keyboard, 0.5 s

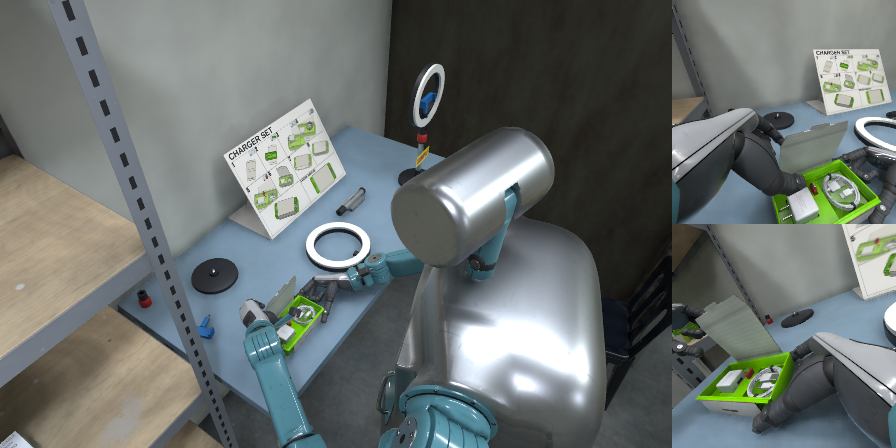R -87 1028 802, -53 39 -76, -82 0 57, 62, tips 16 -5 125, 16 100 126, 6 45 63. L -172 935 720, 30 75 59, 82 12 -57, 31, tips 15 -15 124, 16 -79 125, 7 -44 74. Base. Camera 1037, -1 67 74, 100 1 0

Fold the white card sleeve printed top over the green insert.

R> x15 L> d24 f7 s19 l1
